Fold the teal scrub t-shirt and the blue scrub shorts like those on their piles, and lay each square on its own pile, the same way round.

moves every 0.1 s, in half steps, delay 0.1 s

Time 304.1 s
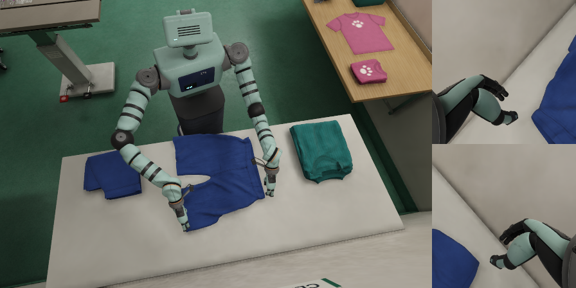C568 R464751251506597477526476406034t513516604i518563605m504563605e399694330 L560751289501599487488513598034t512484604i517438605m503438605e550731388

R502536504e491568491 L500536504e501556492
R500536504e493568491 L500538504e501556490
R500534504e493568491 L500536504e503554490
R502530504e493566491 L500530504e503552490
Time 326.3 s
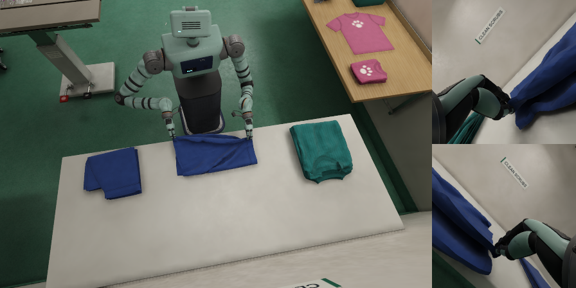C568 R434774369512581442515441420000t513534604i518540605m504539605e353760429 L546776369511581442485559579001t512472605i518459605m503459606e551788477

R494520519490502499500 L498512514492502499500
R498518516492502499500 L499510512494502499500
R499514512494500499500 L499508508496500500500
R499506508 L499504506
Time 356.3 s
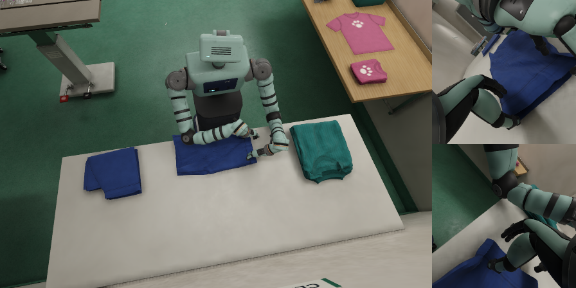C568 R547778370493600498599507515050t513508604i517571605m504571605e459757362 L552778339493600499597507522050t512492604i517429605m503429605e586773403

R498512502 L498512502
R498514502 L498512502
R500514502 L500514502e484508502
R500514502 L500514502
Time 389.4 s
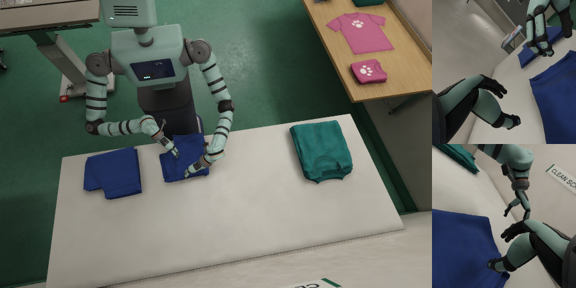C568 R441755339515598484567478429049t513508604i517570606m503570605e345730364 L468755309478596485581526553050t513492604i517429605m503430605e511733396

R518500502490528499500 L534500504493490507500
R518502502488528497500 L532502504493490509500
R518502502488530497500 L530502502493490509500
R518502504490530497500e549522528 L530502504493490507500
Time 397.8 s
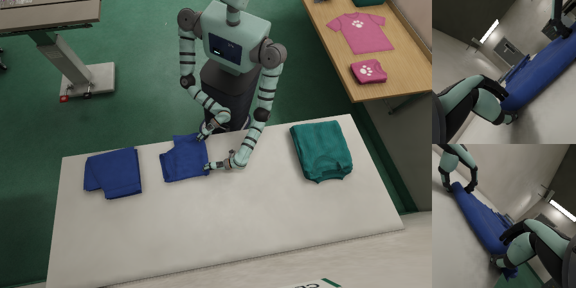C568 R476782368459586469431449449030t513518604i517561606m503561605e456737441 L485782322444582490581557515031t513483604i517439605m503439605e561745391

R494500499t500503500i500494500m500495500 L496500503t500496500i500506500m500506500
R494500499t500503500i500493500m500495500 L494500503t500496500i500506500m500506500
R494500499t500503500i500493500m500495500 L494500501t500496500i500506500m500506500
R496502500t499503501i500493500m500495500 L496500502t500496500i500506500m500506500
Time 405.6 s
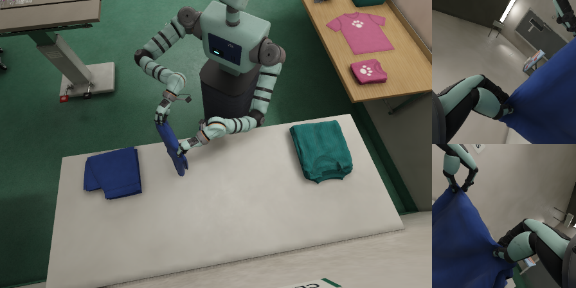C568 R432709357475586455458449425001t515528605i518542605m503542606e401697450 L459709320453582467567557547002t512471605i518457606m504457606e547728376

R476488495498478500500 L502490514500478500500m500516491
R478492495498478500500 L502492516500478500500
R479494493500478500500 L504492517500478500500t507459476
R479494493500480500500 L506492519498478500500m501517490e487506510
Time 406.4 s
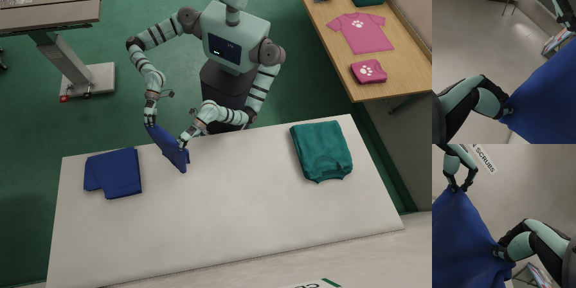C568 R423707353490586449484448416001t516528605i518542605m503541605e394691460 L460707326466582454549557565002t512472605i518457606m503457606e540731382

R491496495500486500500 L504496515500486500500e492498501
R494496497500490500500 L505496513500490500500e496498500
R498494500500494500500
L504496502500498500500
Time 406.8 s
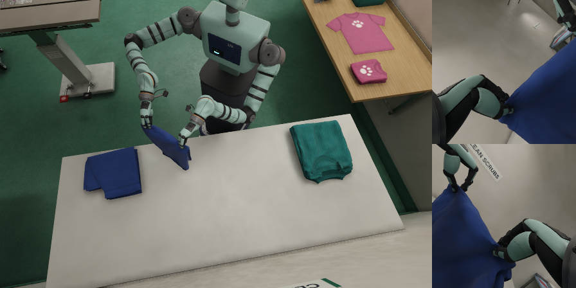C568 R420707352496586449493449415001t516528605i518542605m503541605e393688462 L460706329471582450542558570002t512472605i518457606m503457606e538731382

Ri496472483
hold
hold
Rm502485491
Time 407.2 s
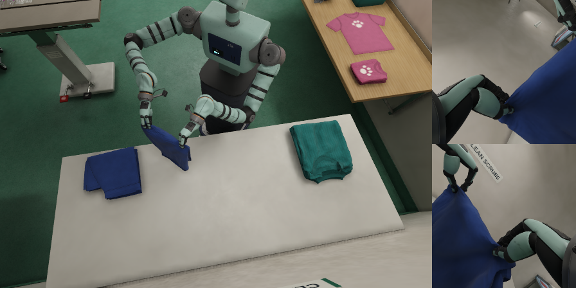C568 R420707352496586449494448415001t516528605i518542605m503541605e393688462 L460706329471582450541557571002t512472605i518457606m503457606e538731382

R504496502 L504498502
R506496501 L506498501
Rm502485491
hold
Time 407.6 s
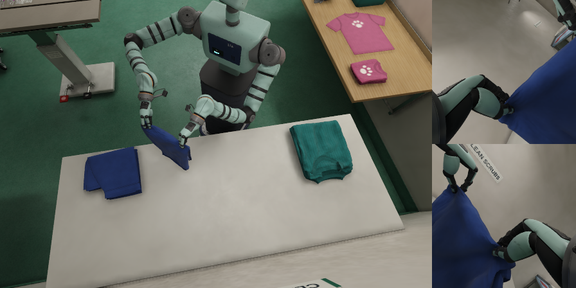C568 R420707352496586449494449415001t516528605i518542605m503541606e393688461 L461707329471582450541557571002t512472605i518457606m503457606e539731382

hold
Ri496472482
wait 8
B501496502
B502490506
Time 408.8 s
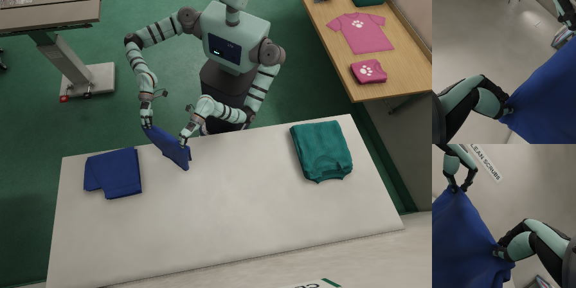C568 R420707352496586449494449415001t516528605i518542605m503540606e393688461 L461707329471582450541557571002t512472605i518457606m503457606e539731382

B503485510
B505480512
B506474515
B507469518
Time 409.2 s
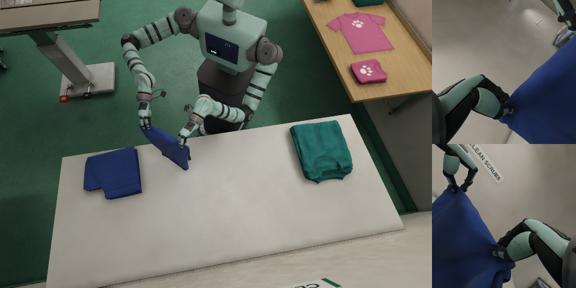C568 R418706350497586449497449414001t516528605i518542605m503540606e384688459 L458707329473582449539558572002t512472605i518457606m503457606e533731386

B509464521
B510459524
B511455527
B512451529
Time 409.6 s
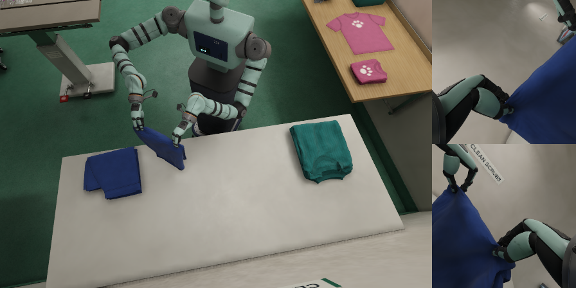C568 R411706349501586449502449414001t516528605i518542605m503540606e373688456 L453707330476582448534557574002t512472605i518457606m503457606e525731390

B513447532
B514444534
B515441535
B516438537
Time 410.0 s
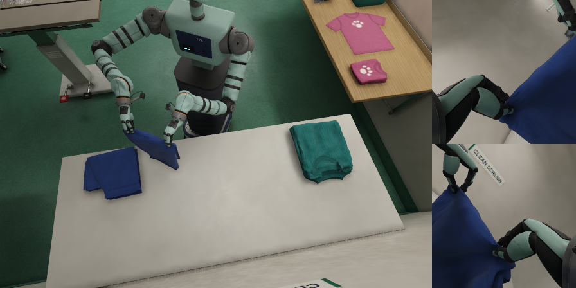C568 R399706345506586449511449415001t516528605i518542605m503540606e346688445 L443707331482582445526558578002t512472605i518457606m503457606e505731400

B517436538
B517434539
B517433540
B518432541
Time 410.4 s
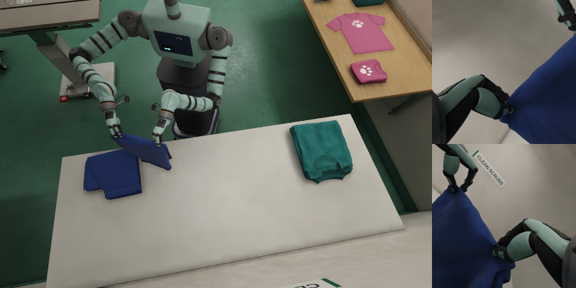C568 R387707339512586450520449417001t517528605i518542605m503540606e328688435 L432707330488582444518557580002t511471605i518457606m503457606e490731404

Li496528483 B518431542
B518430542
B518430542
Lm502518489 B518431541
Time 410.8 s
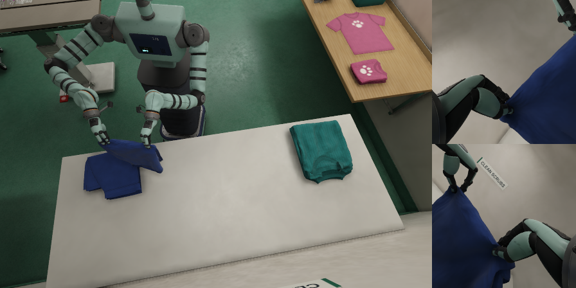C568 R375706331518586452531449420000t517528605i518542605m503540606e303688419 L421707328495582443507558581002t511472605i518458605m503457607e468731409

B518432540
B517434539
B517436539
Lt508458475 B516439538
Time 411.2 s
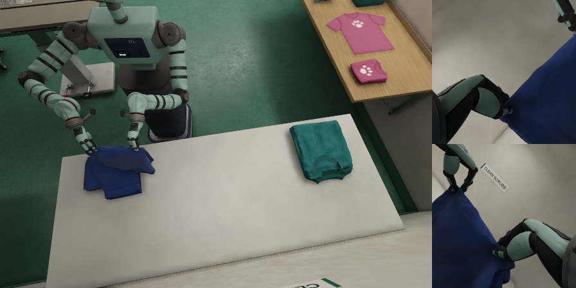C568 R362707320525586455541448425000t517528605i518542605m503540605e277688394 L408707323504582443496557582002t510471605i518458605m503456607e441731411

Rt502542475 B515441535
B514444533
Li496528482 B513447532
B512452529
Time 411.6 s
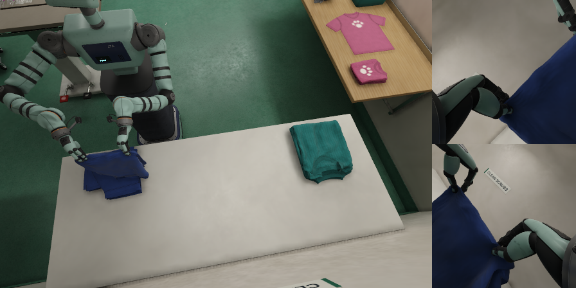C568 R355707312529586458549449429000t518528605i518542606m503539605e265688380 L400707319509582443488557581001t510471605i518458606m503456608e427731410

B511456526
B510459524
B509464522
B507469519
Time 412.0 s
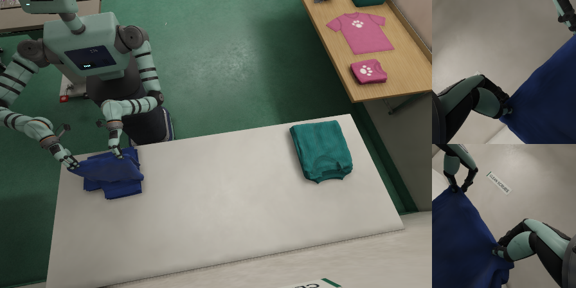C568 R349707304533586460554449434000t518528605i518542606m503539605e253688364 L393707315514582444481557580001t510471605i518458606m503456608e413731408

B506474515
B505480512
B504485509
B502490506
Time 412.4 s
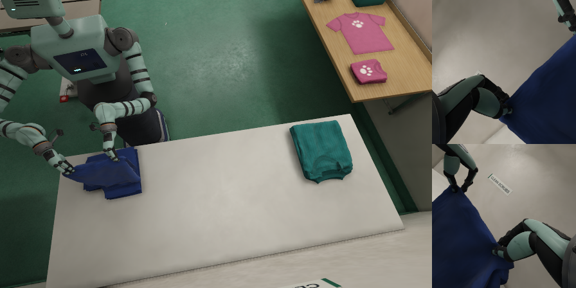C568 R345707299535586462558448437000t518528605i518542606m503539605e247688353 L389707312517582445477557578001t510471605i518458606m503456608e404731406

hold
hold
hold
hold
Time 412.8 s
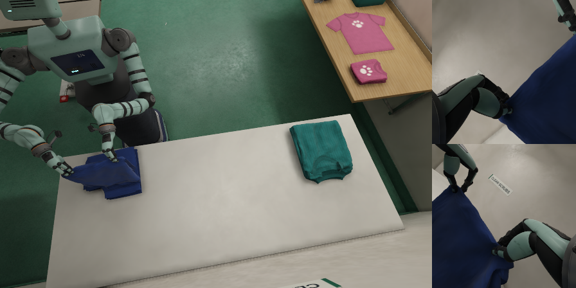C568 R345707298535586462558448437000t518528605i518542606m503539605e246688353 L389707312517582445476557578001t510471605i518458606m503456608e403731406

hold
hold
hold
R500496504
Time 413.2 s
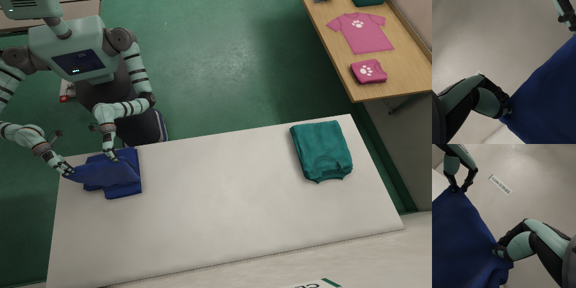C568 R345707298535586462558449437000t518528605i518542606m503539605e246688353 L389707312517582445476557578001t510471605i518458606m503456608e403731406

hold
hold
hold
hold
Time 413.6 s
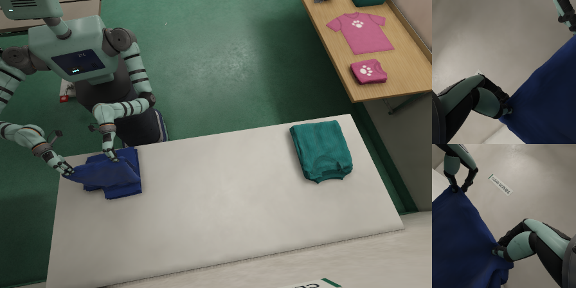C568 R345707298535586462558449437000t518528605i518542606m503539605e246688353 L389707312517582445476557578001t510471605i518458606m503456608e403731406

hold
hold
hold
hold
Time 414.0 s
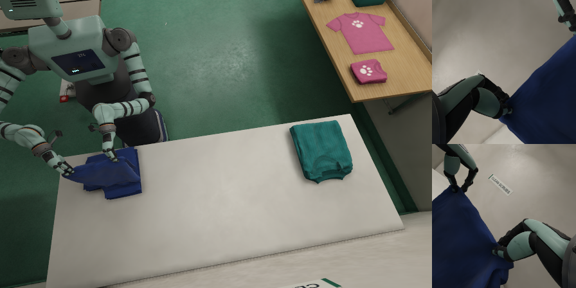C568 R345707298535586462558449437000t518528605i518542606m503539605e246688353 L389707312517582445476557578001t510471605i518458606m503456608e403731406

hold
hold
hold
hold
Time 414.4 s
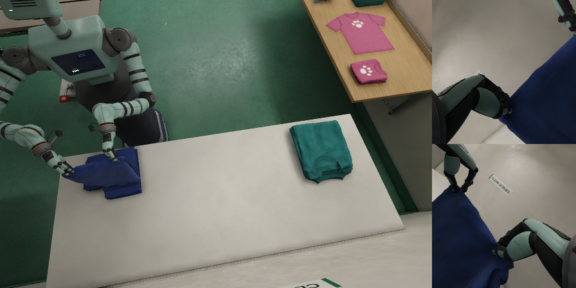C568 R345707298535586462558449437000t518528605i518542606m503539605e246688353 L389707312517582445476557578001t510471605i518458606m503456608e403731406

hold
hold
hold
hold
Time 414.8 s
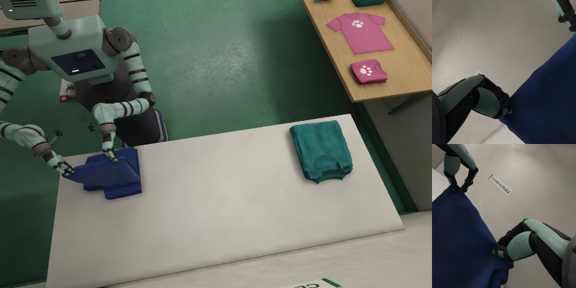C568 R345707298535586462558449437000t518528605i518542606m503539605e246688353 L389707312517582445476557578001t510471605i518458606m503456608e403731406

hold
hold
hold
R495494495 L495494495
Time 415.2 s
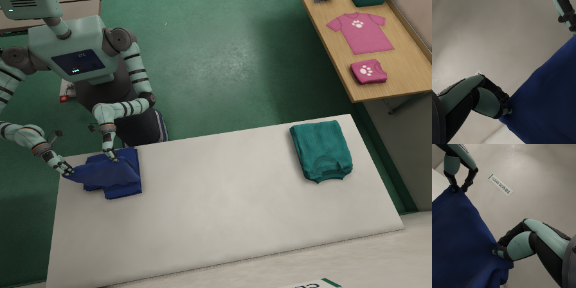C568 R345707298535586462558449437000t518528605i518542606m503539605e246688353 L389707312517582445476557578001t510471605i518458606m503456608e403731406

R488494486 L488494486e508482487
R480494479500502500500 L483494478500502500500e514472482
R477494473 L481492472e505472478
R478494467 L480492467e495472477
